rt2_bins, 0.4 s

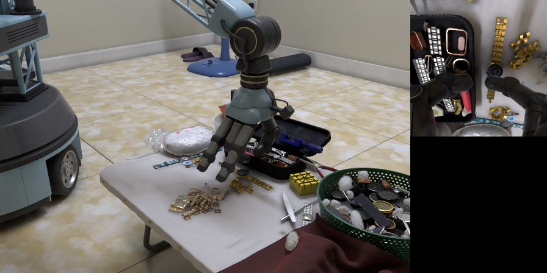R 267 874 284, 1 0 -100, 74 -68 0, 18, tips 0 -21 158, 30 122 159, 0 20 160, -30 123 159. Camera 1136 874 723, -91 -11 -41, -12 99 -1

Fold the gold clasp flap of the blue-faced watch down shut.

0 130 125 128 128 128 128 227 128 127 129 128 128 128 128 128 128 128 128 128
